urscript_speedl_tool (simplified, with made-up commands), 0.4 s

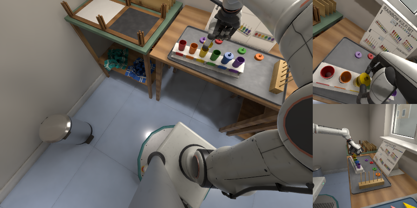R 267 439 500, -12 98 -16, 59 20 78, 23, tips 24 36 155, 24 97 156, 9 64 89, -15 61 79, -31 59 72. Base. Camera 550, 0 93 37, 100 0 0

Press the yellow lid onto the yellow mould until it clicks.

speedl(in_tool([0.003, 0.003, 0.021, -0.05, 0.01, 0.00]), a=5)
rq_move(240)
set_thumb([0.000, 0.000, 0.000])
set_index([0.000, 0.000, 0.000])
set_middle([0.000, 0.000, 0.000])
set_ring([0.000, 0.000, 0.000])
set_little([0.000, 0.000, 0.000])
set_base([0.000, 0.000, 0.000])
